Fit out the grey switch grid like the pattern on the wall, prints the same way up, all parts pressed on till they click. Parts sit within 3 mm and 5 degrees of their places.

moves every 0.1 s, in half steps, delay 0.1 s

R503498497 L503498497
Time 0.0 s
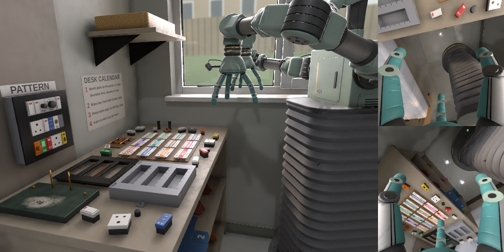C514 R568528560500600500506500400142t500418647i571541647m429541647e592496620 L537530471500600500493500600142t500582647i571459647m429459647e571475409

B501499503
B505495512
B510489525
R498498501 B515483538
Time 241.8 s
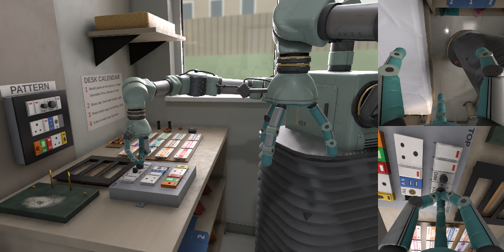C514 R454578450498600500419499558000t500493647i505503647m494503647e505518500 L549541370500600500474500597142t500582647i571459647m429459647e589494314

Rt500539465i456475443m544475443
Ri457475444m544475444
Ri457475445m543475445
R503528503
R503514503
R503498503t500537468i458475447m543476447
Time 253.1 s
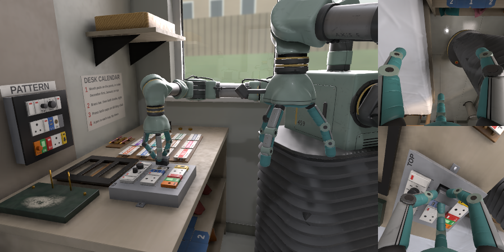C514 R470576456500600500596500472021t500484645i518510646m483510646e507524515 L548541370500600500474500597142t500582647i571459647m429459647e589493314

hold
R500500500500496500500t500503499
R499502498500494500500
R499508498
R500512500
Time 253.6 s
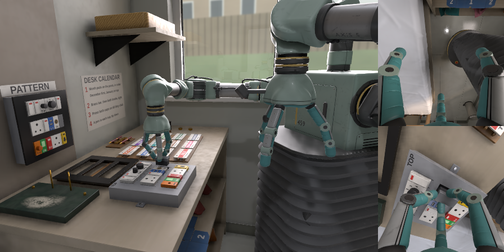C514 R470577455500600500596500474022t500484646i518510646m483510646e507525515 L548541370500600500474500597142t500582647i571459647m429459647e589493314

R502516501
R502516501
R502518501
R502516501
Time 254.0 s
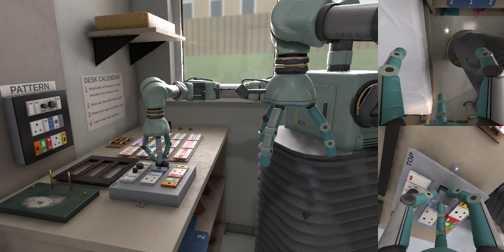C514 R470579455500600500597500474022t500484646i518510646m483510646e507526515 L548541370500600500474500597142t500582647i571459647m429459647e589493314

R502512501
hold
Rm513497495
hold
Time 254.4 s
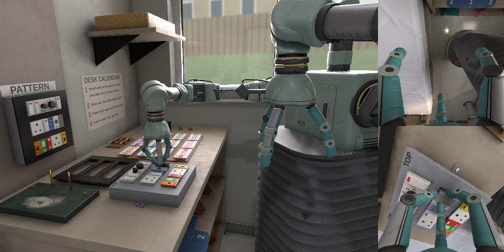C514 R470581455500600500597500474022t500483646i517510646m483510646e507527515 L548541370500600500474500597142t500582647i571459647m429459647e589493314

hold
Rt500502500i493498498m507499498
Rt500499500i500500501m501500500
Rt500499500i501501500m499501500
Rt500497500i502501500m498502500
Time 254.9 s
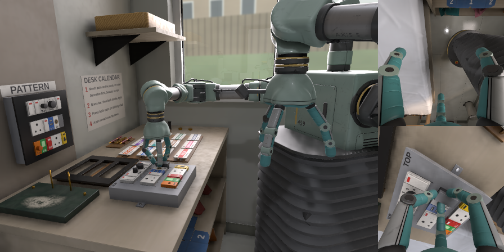C514 R470581455500600500597500474024t500482646i519511647m482510646e507527515 L548541370500600500474500597142t500582647i571459647m429459647e589493314

Rt500496500i503502500m497502500
Ri503502500
Rt500496500i501501500
hold
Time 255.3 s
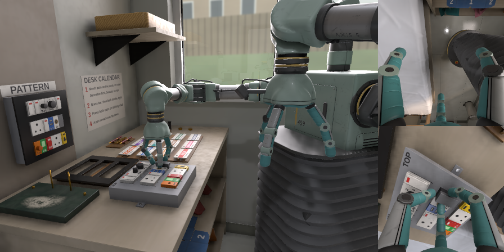C514 R470582455500600500597500474031t500478646i522512646m479512646e507528515 L548541370500600500474500597142t500582647i571459647m429459647e589493314

R502492501t500498500
R501482502t500498500
R500474500t500504500i496498500m504498500
R500470500
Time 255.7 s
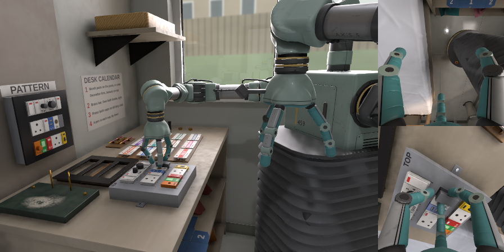C514 R470580455500600500597500474031t500476646i521512646m480512647e507527515 L548541370500600500474500597142t500582647i571459647m429459647e589493314

R506474498i496498500m504498500
R512484499t500504500i496497500m504498500
R518490497t500504500i496497500m504498500
R520494498t500504500i496497500m504498500
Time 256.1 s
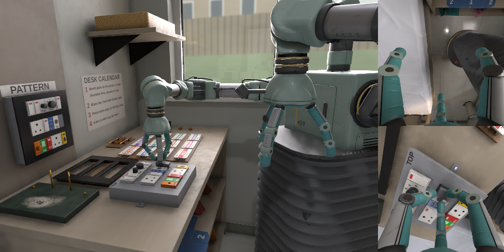C514 R471577455500600500597500474020t500482646i516509647m484509647e507525515 L548541370500600500474500597142t500582647i571459647m429459647e589493314

R518496497t500504500i496498500m504497500
Rt500504500i496498500m504497500
Rt500504500i496498500m505497500
R504498501t500504500i496498500m505498500
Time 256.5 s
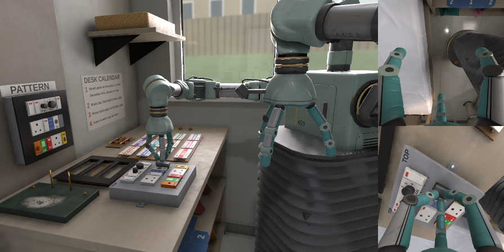C514 R473577455500600500597500474009t500487646i511506647m489506647e507525516 L548541370500600500474500597142t500582647i571459647m429459647e589493314

Rt500504500i495497500m505497500
Rt500504501i495497500m505497500
Rt500504501i495497500m505497500
Rt500505500
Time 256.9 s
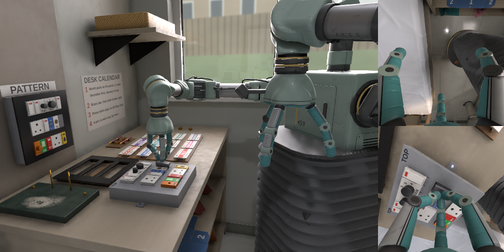C514 R473577455500600500597500474000t500491648i507504648m493504648e507525516 L548541370500600500474500597142t500582647i571459647m429459647e589493314

Rt500505497i493496496m507496496
Rt500505497i493496496m507496496
Rt500505497i493496496
Rt500506498i493496497m507496496
R502504501
R502516501i493496496
R502526501i493496496
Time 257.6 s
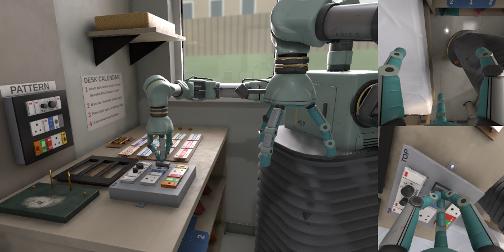C514 R473577455500600500597500474000t500493648i506503648m494503648e507525516 L548541370500600500474500597142t500582647i571459647m429459647e589493314

R502534501t500505497m506496496
R502540501t500518489i477487483m523487483
R502544501t500532475i462478460m538478460
R502542501500500500500t500540464i456475442m544475442
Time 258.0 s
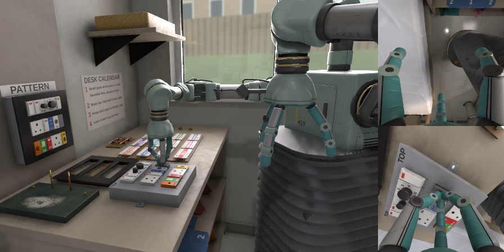C514 R473581454500600500597500474000t500493647i505502647m495503647e507528516 L548541370500600500474500597142t500582647i571459647m429459647e589493314

Rt500539465i456475444m543475444
R501532504
hold
hold
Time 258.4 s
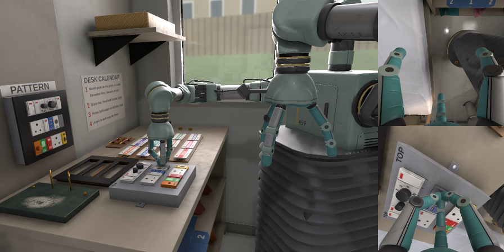C514 R473582454499600499597501474000t500495646i505502646m496503646e507529516 L548541370500600500474500597142t500582647i571459647m429459647e589493314

R501514504
R501494504t500537467i457476446m543475446
R501458504t500529477i464480463m535480463
R503426503t500509493i486492488m514492488
R505420503t500493500i505503499m495503499
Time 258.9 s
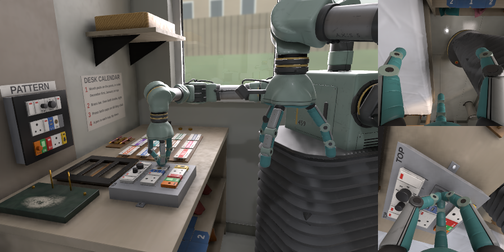C514 R473581454500600500597500474000t500494646i505503646m495503646e507526516 L547541370500600500474500597142t500582647i571459647m429459647e589493314

R507442502t500492501i507504500m493504500
hold
hold
R500496500
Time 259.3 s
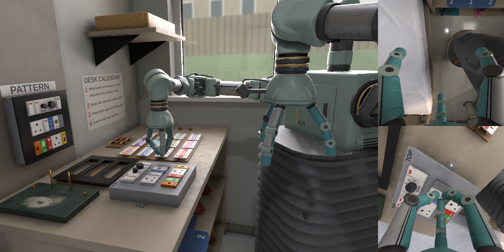C514 R473572455500600500597500474010t500487647i511506646m489506646e507521516 L548541370500600500474500597142t500582647i571459647m429459647e589493314

hold
hold
hold
B503498500
B512492500
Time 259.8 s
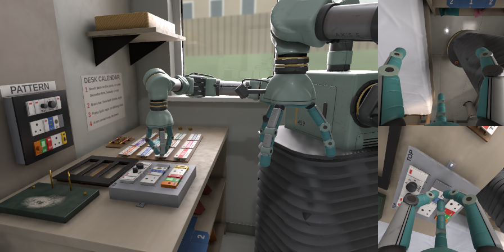C514 R473572455500600500597500474012t500486647i512507646m488507646e507521516 L548541370500600500474500597142t500582647i571459647m429459647e589493314

B525484501
B537476501
B545471501
B546470501
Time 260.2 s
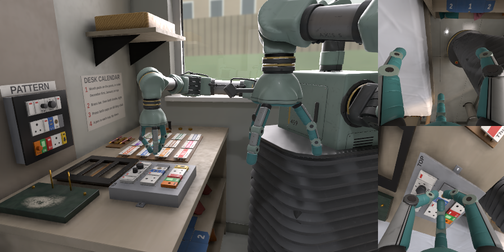C514 R461571458500600500597500475012t500486647i512507646m488507646e492521520 L536541373500600500474500596142t500582647i571459647m429459647e573493319

B542473502
B534478501
B522486501
hold
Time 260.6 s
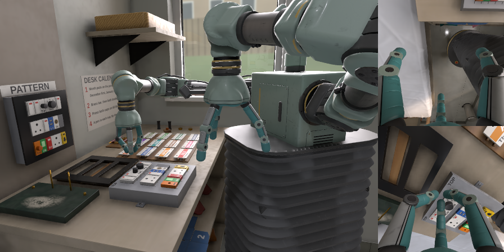C514 R442572464500600500597500475012t500486647i512507646m488507646e475521526 L517541380501600500473500596142t500582647i571459647m429459647e558493324

hold
hold
hold
hold
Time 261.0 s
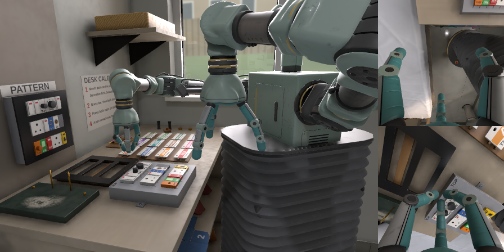C514 R442571464500600500597501475012t500486647i512507646m488507646e475521525 L518541379500600500473500596142t500582647i571459647m429459647e558493324

hold
hold
hold
hold
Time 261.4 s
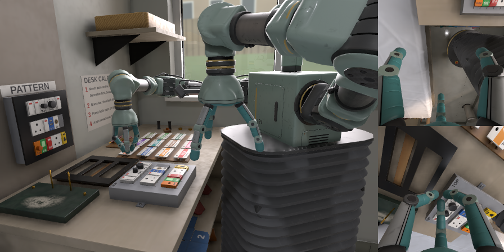C514 R441572464500600500597500475012t500486647i512507646m488507646e475521525 L516541379500600500473500596142t500582647i571459647m429459647e558493324

hold
hold
hold
R502496506t500494500i505503500m495503500
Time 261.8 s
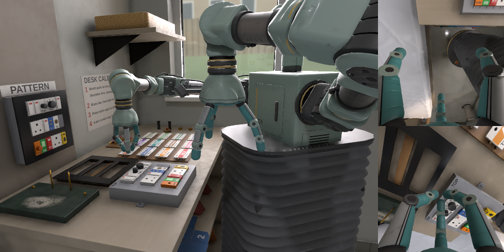C514 R441572464500600500597500475012t500486647i512507646m488507646e475521525 L517541379500600500473500596142t500582647i571459647m429459647e558493324

R504494513t500490500i509505500m491505500
R508496541500502500500
R513502573
R518506618500506500500
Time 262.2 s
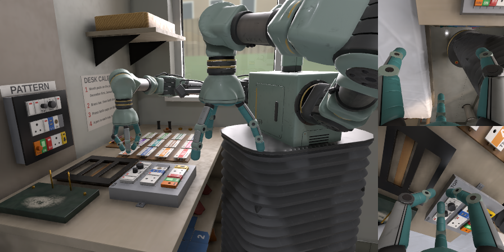C514 R442571468500600500597500474030t500476647i520511646m480511646e476521529 L517541379500600500473500596142t500582647i571459647m429459647e558493324

R524510653500506500500
R528512679500508500500
R530514689500508500500
R531514693500508500500
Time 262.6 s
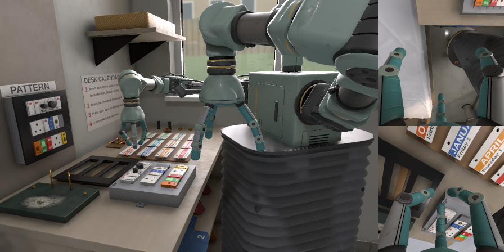C514 R445573489500600500596500471032t500476647i521512646m479512646e485523551 L517541379500600500473500596142t500582647i571459647m429459647e558493324

R531514693500508500500
R532514695500508500500
R532514695500508500500
R532514695500508500500
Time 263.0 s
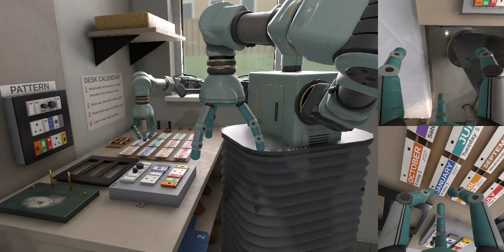C514 R450576523500600500594500467032t500476647i521512646m479512646e501524572 L517541380500600500473500596142t500582647i571459647m429459647e558493324

R532514695502508499500
R532514695502508499500
R532514695502508499500
R531514693500508500500
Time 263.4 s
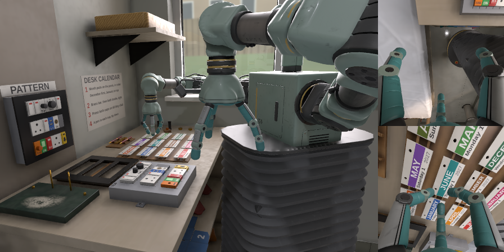C514 R454578549500600500593500463032t500476647i521512646m479512646e517525585 L517541380500600500473500596142t500582647i571459647m429459647e558493324

R531514693500508500500
R531514693500508500500
R531512693502508501500
R530512689502506501500
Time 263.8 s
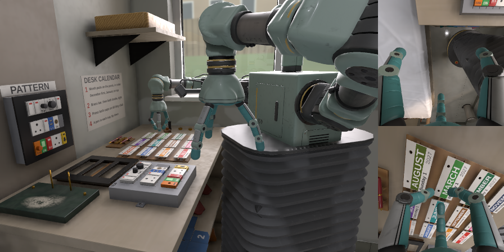C514 R458581579500600499591499459032t500476647i521512646m479512646e529526591 L517541380500600500473500596142t500582647i571459647m429459647e558493324

R529510679502506501500
R525508649502506499500
R521506615
R514506571
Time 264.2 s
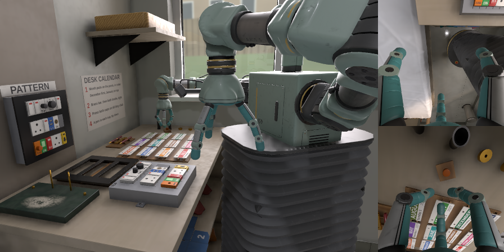C514 R462583606500600499590500456032t500476647i521512646m479512646e531526591 L517541380500600500473500596142t500582647i571459647m429459647e558493324

R509506537
hold
hold
hold
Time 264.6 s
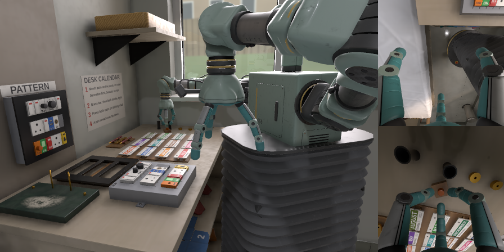C514 R463585613500600500590500456032t500476647i521512646m479512646e530527591 L516541380500600500473500596142t500582647i571459647m429459647e558494324

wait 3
R501496498
R503494495
hold
hold
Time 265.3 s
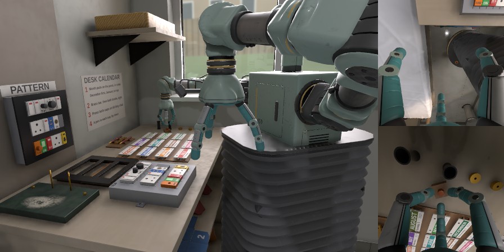C514 R463585613500600500590500456032t500476647i521512646m479512646e530527591 L516541380500600500473500596142t500582647i571459647m429459647e558493324

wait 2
R501504496501500502500
R502512491
R502522491
R502528493
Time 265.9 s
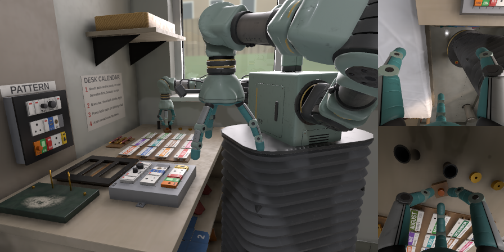C514 R463586612500600500590500456032t500476647i521512646m479512646e531527591 L516541380500600500473500596142t500582647i571459647m429459647e558493324

R503526497
R501518498
R502508499
hold
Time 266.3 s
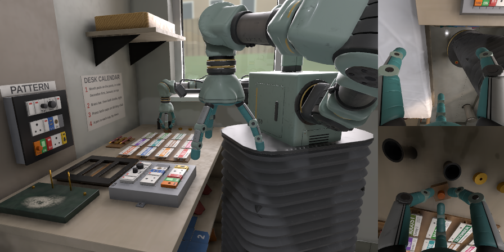C514 R463590612500600500590500456032t500476647i521512646m479512646e531527591 L516541380500600500473500596142t500582647i571459647m429459647e558493324

hold
Rt500505500i496498500m503498500
Rt500506500m504498500
Rt500506500i496498500m504498500
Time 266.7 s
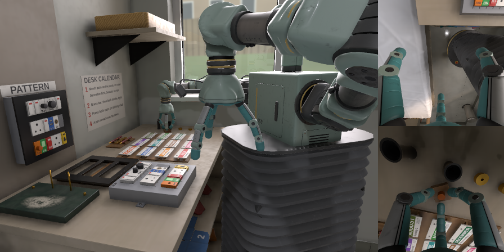C514 R463590612500600500590500456028t500479647i519511647m480511647e531527591 L517541380500600500473500596142t500582647i571459647m429459647e558493324

Rt500506500i496498500m504498500
Rt500506500i496498500m504498500
Rt500506500i496498500m504498500
Rt500506500i496498500m504498500
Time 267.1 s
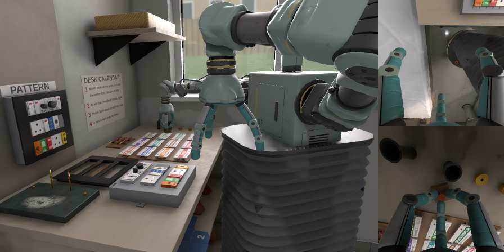C514 R463590612500600500590500456016t500486647i515509647m485509647e531527591 L516541380500600500473500596142t500582647i571459647m429459647e558493324

Rt500500499i499500500m504497500
Rt500503499i497498499m502499499
Rt500506497i493496497m506497497
Rt500509496i491494495m508496495
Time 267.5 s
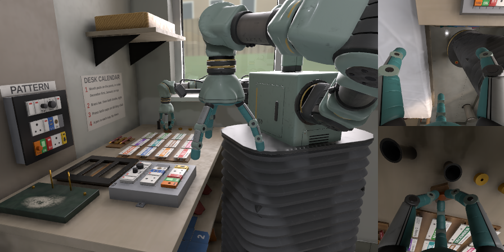C514 R463590612500600500590500456014t500488647i514508647m487508647e531527591 L517541380500600500473500596142t500582647i571459647m429459647e558493324

hold
Rt500507497
hold
hold
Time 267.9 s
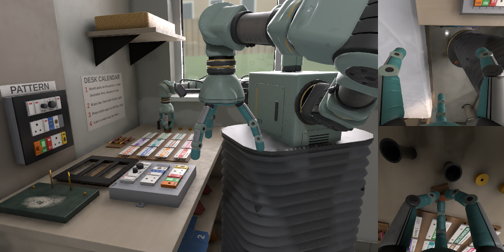C514 R463590612500600500590500456012t500489647i514508647m487508646e531527591 L516541380500600500473500596142t500582647i571459647m429459647e558493324

Rt500503498i496497498m504498498
Rt500500499i499500500m500500501
Rt500499500i501501500m499501500
Rt500498500i502501500m498501500
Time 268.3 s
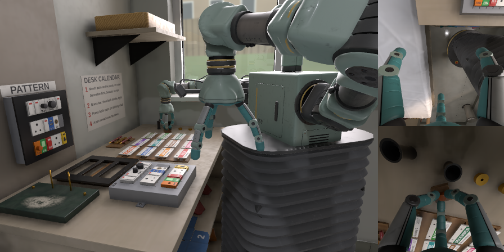C514 R463590612500600500590500456014t500488647i514509647m486508647e531527591 L517541380500600500473500596142t500582647i571459647m429459647e558493324

Rt500496500i503502499m497502499
Rt500490500i507504500m493504500
Rt500490500i506503500
Ri503502500m496502500
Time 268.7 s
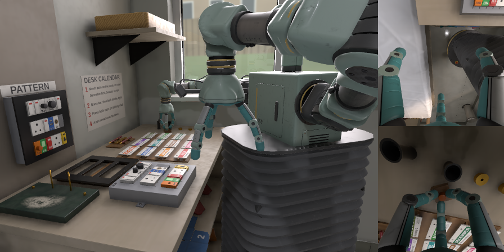C514 R463590612500600500590500456029t500479647i520512647m481511647e531527591 L516541380500600500473500596142t500582647i571459647m429459647e558493324

Ri501500500
hold
R501490498
R501478498
R501464498
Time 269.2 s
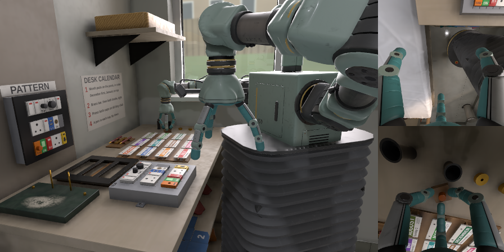C514 R463590612500600500590500456032t500476647i521512647m479512646e531527591 L516541380500600500473500596142t500582647i571459647m429459647e558493324

R501454498
R504458499
hold
hold
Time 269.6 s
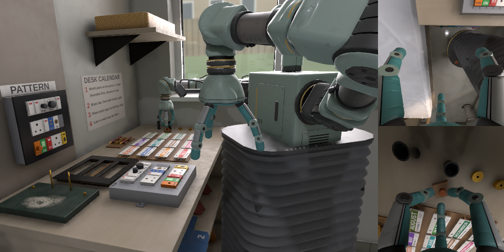C514 R463584611500600500590500456032t500476647i521512647m479512646e531526592 L517541380500600500473500596142t500582647i571459647m429459647e558493324

R502492499
hold
hold
hold
R505496496
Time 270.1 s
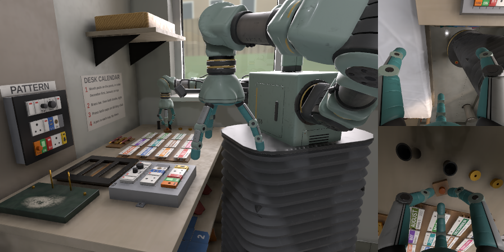C514 R463583612500600500590500456032t500476647i521512647m479512646e531526591 L516541380500600500473500596142t500582647i571459647m429459647e558493324

hold
R507500496
R505504496
hold
R504502499
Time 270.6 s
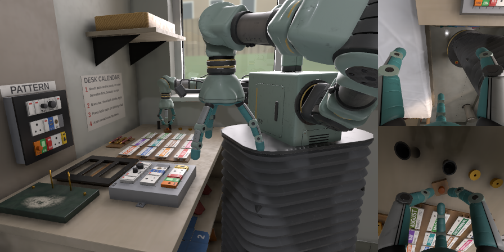C514 R463584611500600500590500456032t500476647i521512647m479512646e532527592 L517541380500600500473500596142t500582647i571459647m429459647e558493324

hold
R504498499
hold
hold
R502504499
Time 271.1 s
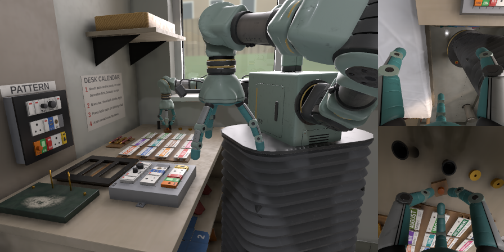C514 R464585611500600500590500456032t500476647i521512647m479512646e532527592 L517541380500600500473500596142t500582647i571459647m429459647e558493324

R502510499499500498500
R502522499
R501528498
R501526498
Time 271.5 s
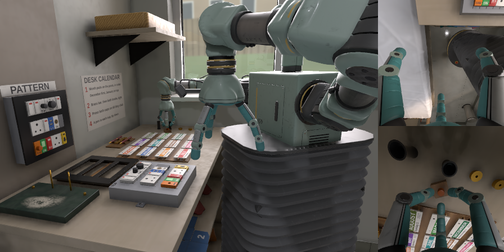C514 R464588611501600500590499456032t500476647i521512647m479512646e531527592 L516541380500600500473500596142t500582647i571459647m429459647e558493324

R501518498
hold
R502502499
hold
